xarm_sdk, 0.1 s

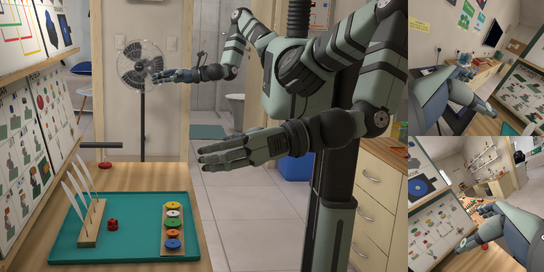R 469 -287 1150, 75 63 -21, 64 -77 -2, 81, tips 13 -10 103, 18 89 104, 3 89 105, -11 90 102. L 294 575 1158, 86 -42 -27, -44 -90 0, 81, tips 13 10 103, 18 -89 104, 3 -89 105, -11 -90 102. Base. Camera 325 1257 1364, -1 -96 -27, -100 0 4
right.set_servo_cartesian([469.5, -287.0, 1150.3, -175.7, -77.9, 35.6])
right.set_gripper_position(850)
right.move_thumb(12.5, -10.3, 103.3)
right.move_index(17.7, 89.0, 104.3)
right.move_middle(3.3, 89.3, 105.3)
right.move_ring(-10.6, 89.8, 102.2)
left.set_servo_cartesian([293.9, 574.6, 1158.4, 179.4, -74.2, -25.6])
left.set_gripper_position(850)
left.move_thumb(12.6, 10.3, 103.3)
left.move_index(17.7, -89.0, 104.3)
left.move_middle(3.3, -89.5, 105.3)
left.move_ring(-10.5, -90.1, 102.1)
base.move(0.0, 0.0, 0.0)

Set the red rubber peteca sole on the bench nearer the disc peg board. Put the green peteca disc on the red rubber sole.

right.set_servo_cartesian([469.4, -286.7, 1150.5, -175.9, -77.9, 35.8])
right.set_gripper_position(754)
right.move_index(14.1, 89.0, 104.3)
right.move_middle(3.8, 53.8, 91.8)
right.move_ring(-10.0, 56.1, 95.7)
left.set_servo_cartesian([293.8, 575.0, 1158.3, 179.7, -74.1, -25.8])
